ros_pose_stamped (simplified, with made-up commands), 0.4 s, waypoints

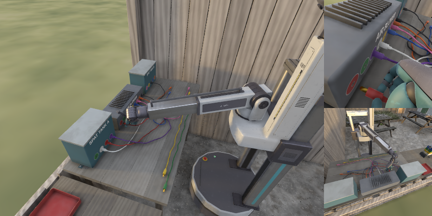R 841 129 41, 40 12 -91, -7 -98 -17, 0, tips 18 36 104, 19 60 105, 7 32 69, -8 29 64, -17 31 56. Base. Camera 425 943 902, 15 -77 -62, -98 -21 2
pose: {position: {x: 0.8411, y: 0.1286, z: 0.0405}, orientation: {x: -0.976, y: 0.053, z: -0.198, w: 0.074}}
gripper: {position: 0.0000}
thumb: {thumb_x: 0.0176, thumb_y: 0.0356, thumb_z: 0.1039}
index: {index_x: 0.0187, index_y: 0.0600, index_z: 0.1045}
middle: {middle_x: 0.0067, middle_y: 0.0320, middle_z: 0.0694}
ring: {ring_x: -0.0078, ring_y: 0.0286, ring_z: 0.0635}
little: {little_x: -0.0169, little_y: 0.0311, little_z: 0.0559}
base: {forward: 0.0000, left: 0.0000, turn_left: 0.000}

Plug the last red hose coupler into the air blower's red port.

pose: {position: {x: 0.8497, y: 0.1278, z: 0.0397}, orientation: {x: -0.973, y: 0.053, z: -0.210, w: 0.075}}
gripper: {position: 0.0006}
thumb: {thumb_x: 0.0189, thumb_y: 0.0471, thumb_z: 0.0963}
index: {index_x: 0.0206, index_y: 0.0476, index_z: 0.0972}
middle: {middle_x: 0.0066, middle_y: 0.0321, middle_z: 0.0695}
ring: {ring_x: -0.0087, ring_y: 0.0284, ring_z: 0.0621}
little: {little_x: -0.0161, little_y: 0.0311, little_z: 0.0571}
base: {forward: 0.0001, left: 0.0000, turn_left: 0.000}
